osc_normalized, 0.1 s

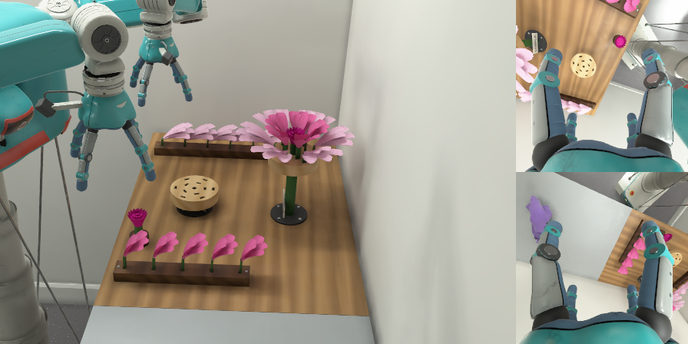R 512 -152 446, 0 0 -100, 0 100 0, 126, tips 0 -73 123, 72 0 123, 0 72 123, -72 0 123. L 343 241 385, 0 0 -100, 0 -100 0, 126, tips 0 73 123, 73 0 123, 0 -73 123, -73 0 123. Base. Camera 1064 -818 946, -35 78 -52, 90 43 4

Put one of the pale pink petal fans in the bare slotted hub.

[0.000, 0.000, 0.000, 0.000, 0.000, 0.000, -1.00, 0.000, 0.000, 0.000, 0.000, 0.000, 0.000, 0.000, 0.000, 0.000, 0.000, 0.000, 0.000, 0.000, 0.000, 0.000, 0.000, 0.000, 0.000, -1.00, 0.000, -0.006, 0.000, -0.013, 0.000, 0.000, 0.000, 0.013, 0.000, 0.013, 0.000, 0.000, 0.000, 0.000, 0.000]
